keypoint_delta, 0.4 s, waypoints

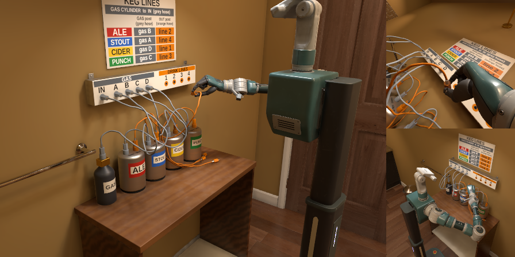R 13 305 1446, -87 50 2, -48 -82 -33, 4, tips 18 34 124, 16 60 125, 7 46 62, -10 43 55, -22 42 50. Base. Camera 727, 0 32 95, 100 -1 0

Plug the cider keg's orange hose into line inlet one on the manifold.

R440497532474452475487455478t504539479i508464479m500500500r500500500l501499501
